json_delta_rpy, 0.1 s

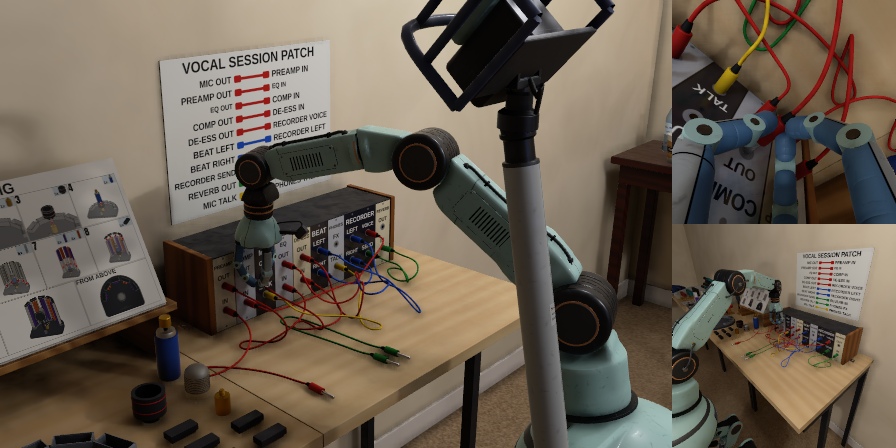R 584 196 110, 7 0 -100, -24 97 -2, 6, tips 0 -15 144, 7 6 143, -7 6 144. Base. Camera -597 1187 782, 65 -68 -33, -72 -69 0

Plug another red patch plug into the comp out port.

{"arm": {"grip": 0.05, "thumb": {"thumb_x": 0.0, "thumb_y": -0.3, "thumb_z": 1.5}}}
